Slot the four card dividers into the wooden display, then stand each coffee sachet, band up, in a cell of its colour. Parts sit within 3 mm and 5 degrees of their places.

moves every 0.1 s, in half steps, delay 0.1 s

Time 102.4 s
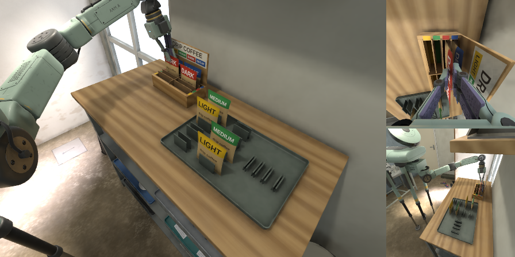C545 R476589446532595495569480570007e398560387

R499510502
R500502500500500500505
hold
hold
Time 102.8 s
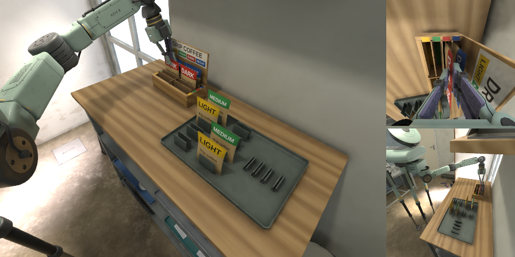C545 R476592446532595495569480570009e397562387

hold
R498498499
R498484499
R498464496
R496438491e505460496
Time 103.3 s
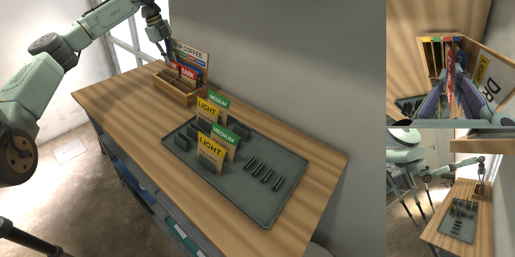C545 R476591446532595495569480570012e397562387

R499422483500500500510e504452493
R518438460e502466494
R544466433e499488497
R556494422e496502500
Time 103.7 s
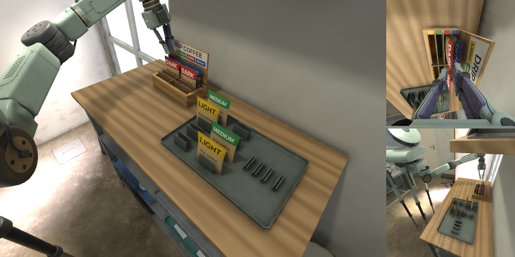C545 R477577441532594495569480570015e398554386

R562504416499500502500e500506500
R562512416e511506502
R565514416e515506502
R561512418498498499500e515504502
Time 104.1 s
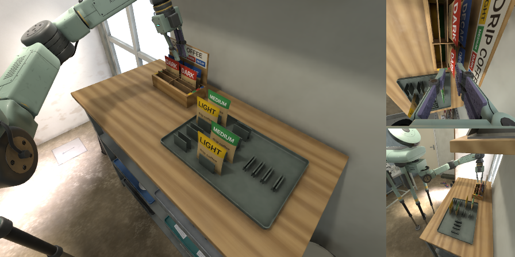C545 R490577424531595495569481570022e398554386

R562510416e524502503
R562512416497500501500e534498503
R561512418
R561510418499500502500
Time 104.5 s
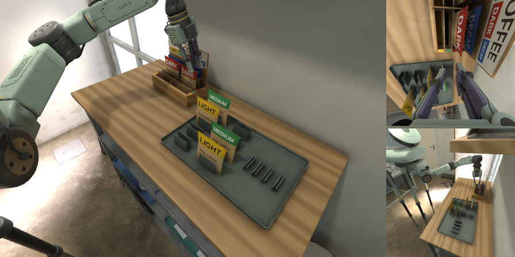C545 R503579407531595495568481571022e403554387

R555508424
R549508434e534492498
R539508449498498499500
R528504463
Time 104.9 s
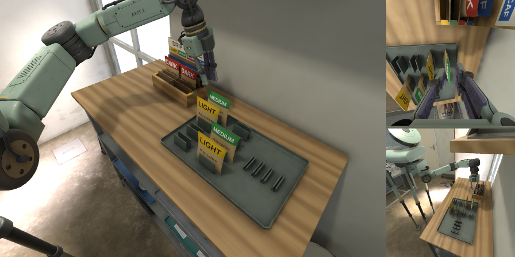C545 R515582390530595495568482571022e412554387

R517502477
hold
R501500498
hold
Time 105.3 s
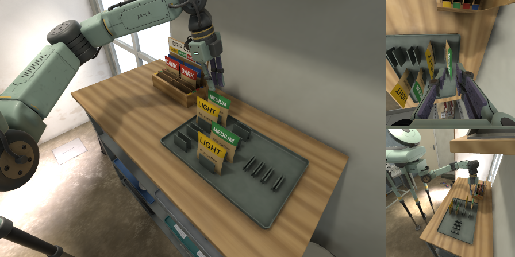C545 R519582385530595495568482572022e415553387

hold
hold
R504516500
R510532499
R515544498
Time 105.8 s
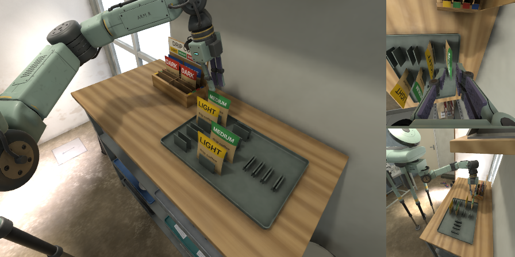C545 R519583385531595494568482572022e415554387

R517548496e508518503
R514540497
R507526497
R503512499
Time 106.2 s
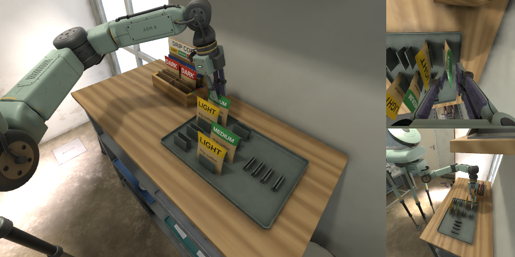C545 R523592384530595494568483572022e417558387

hold
R500500500
R500500500500500500486
hold
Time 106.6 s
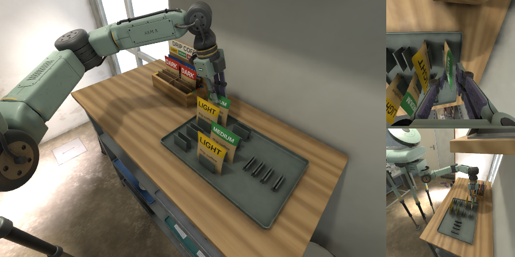C545 R523594384531595494568482572022e417559387

hold
hold
hold
hold
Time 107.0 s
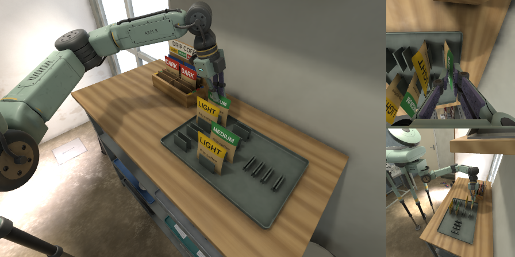C545 R523594384531595494568483572009e417559387

R500480500
R500456500
R500428500e510460492
R494410506e509450489
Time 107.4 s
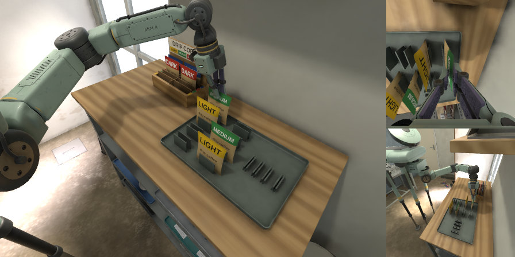C545 R523590384531595494568482572008e418557387

R477410526e492454490
R456432548500502500500
R437460569
R428484580e448502503
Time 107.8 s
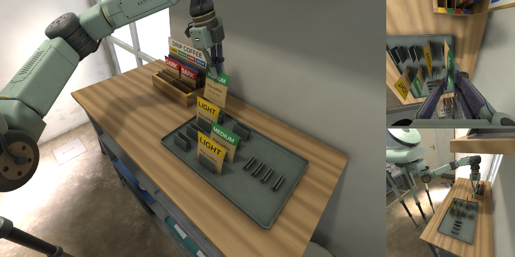C545 R518572390531595494568482571008e416548385

R424496587e444508502
R425498585e454508502
R427500582e458508499
R423500584502502501500e461506499
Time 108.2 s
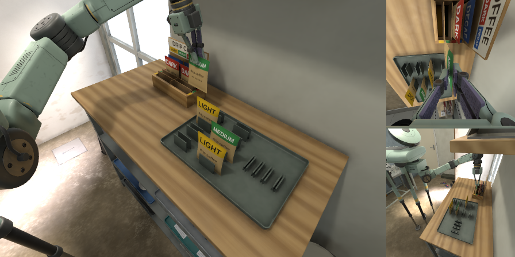C545 R503570407531595494568482571008e406550386

R423500584e468502499
R426500583e473502497
R427500582e481500497
R429502578e485500498
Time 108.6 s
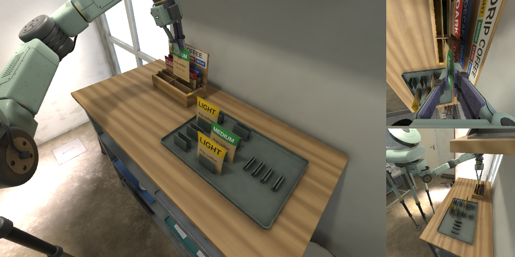C545 R486570425531595494569482570008e398551386

R437508569e491502499
R453514555e496506500
R474520533e497508501
R490520515e496510502
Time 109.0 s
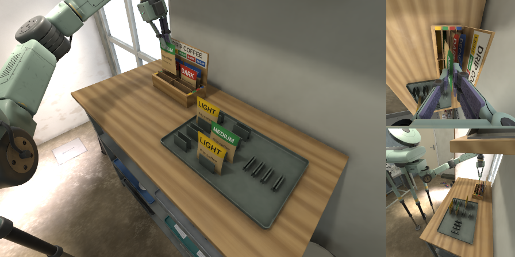C545 R473571440531595494569482570008e396551385

R500514504e497508501
Re498502499
R500500500
hold
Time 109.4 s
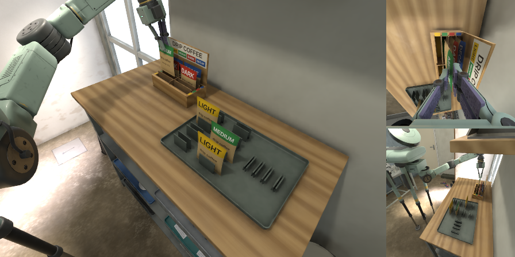C545 R472574442531595494569482570008e396553386

hold
hold
R500518500502502497500
R500536500503500495500
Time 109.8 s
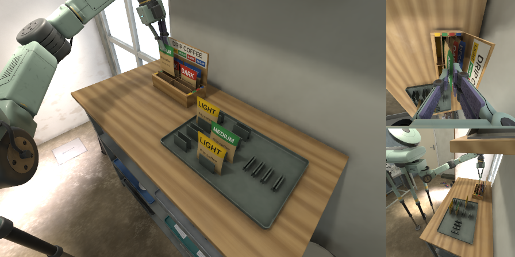C545 R472574442531595494569482570008e396553386

R499550502502500497500
R501554503501500498500e478530501
R502554501501500498500
R500546500
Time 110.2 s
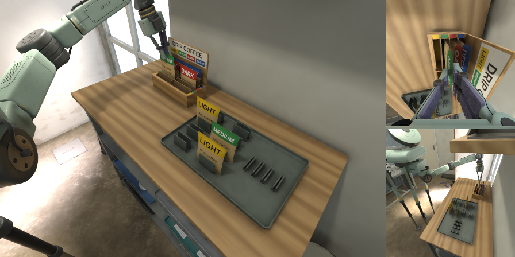C545 R472585442533594496569479570008e391559386

R500534500
R500522500
R500510500
R498502499500500500504
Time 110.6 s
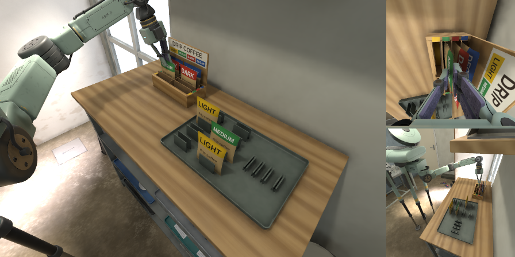C545 R472592442533594496569479569008e389564386

hold
hold
hold
R500498500
R498484499
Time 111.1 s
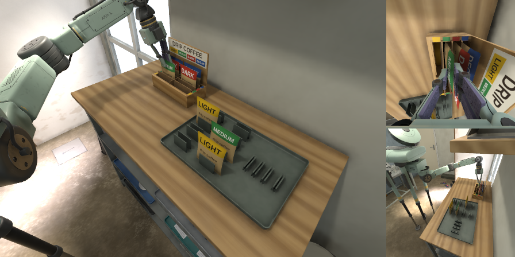C545 R472592442533594496569479569012e389564386

R498464496
R496438491e505462496
R498420480500500500509e504452493
R511422457e500458493
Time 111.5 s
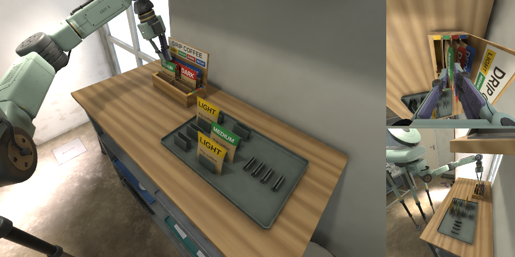C545 R471585441533594496569479569012e390560386

R526436433498500499500e496472495
R536462416497500498500e492488497
R541486410e489498498
R545504406496500500500e497504501
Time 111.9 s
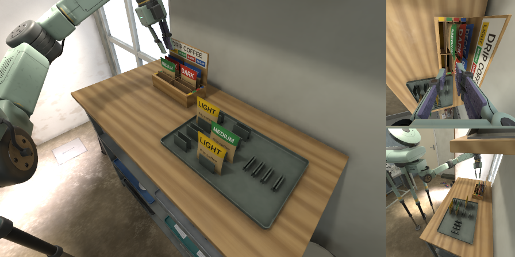C545 R476571428534594496568478570021e389554385

R548510410494502498500e503508502
R550514406e505512503
R546514408497500498500e505512503
R546514408495500497500e510508504
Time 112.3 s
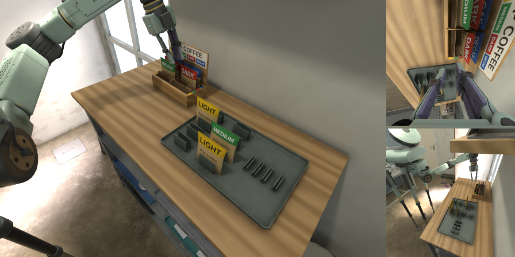C545 R486573408535594493569480570021e388555385

R548514410e518504505
R548516410496500500500e523502505
R546516408496500500500e527500505
R547514407495502497500e530498505
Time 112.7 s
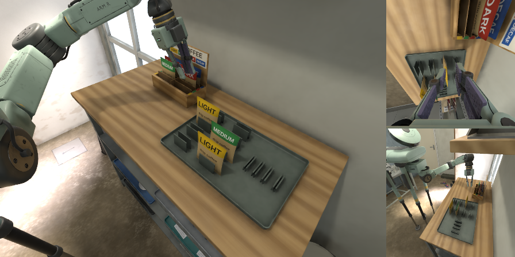C545 R496576389536593491568480571021e392556386

R546514408e535500505
R545514410497500498500e540496504
R549514408497500498500e546490503
R547514411497500498500e548492502
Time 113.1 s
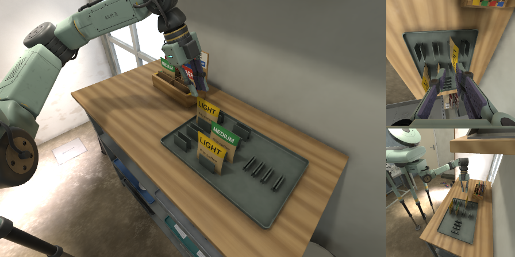C545 R506579369537592489568481571021e400555387

R544514416497500498500e549492500
R537512426497500498500e548496499
R530508441497500498500e539496499
R520506461e525492497
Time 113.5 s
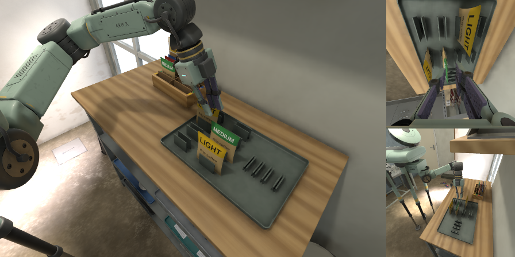C545 R515582351538592487568482571021e410553387

R512504477
R505502489
hold
R500500500
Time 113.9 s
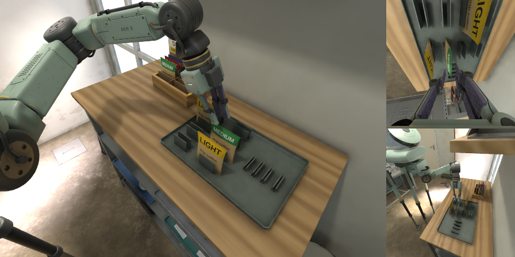C545 R518583345539591487568482571021e414552386

hold
hold
R507514497
R512532496
R519544493499502502500
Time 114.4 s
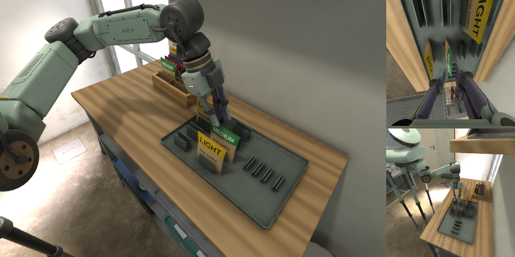C545 R519585344539591486568482571021e415552386

R519544493
R516536494
R509524496
R504510498
